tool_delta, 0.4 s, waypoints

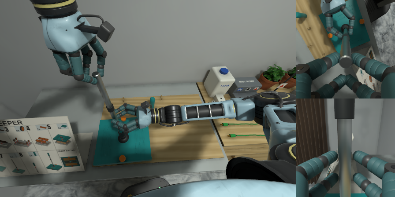R -122 424 229, -100 0 -9, -9 0 100, 20, tips 19 -18 131, 19 18 131, -19 19 131, -19 -19 131. L -143 205 234, 0 100 0, -32 0 -95, 11, tips 18 14 130, 19 -14 130, -19 -5 130, -19 5 130. Base. Camera 686, 0 79 61, 100 0 0

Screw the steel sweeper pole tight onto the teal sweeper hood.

R500500500t500500500i500500500m500500500r500500500 L500498499500500515489t500488495i499520490m500518490r500482490 B500500500
